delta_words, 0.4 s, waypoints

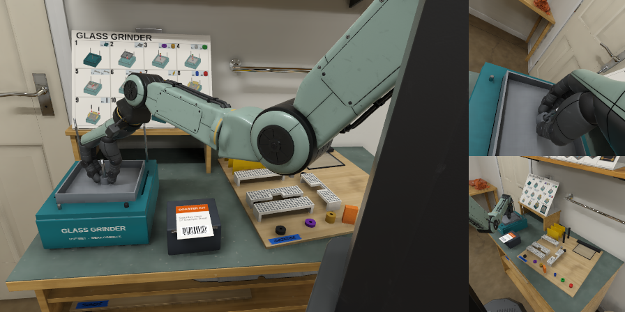R -303 392 654, -1 100 2, -94 -2 35, 13, tips 19 40 148, 31 73 149, 8 71 150, -14 52 67. Base. Camera 509, 2 44 90, 100 -5 0

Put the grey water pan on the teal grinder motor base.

R down 8 tipaway 0 close 13t500517495i499493498m499490495r500500500 B500500500
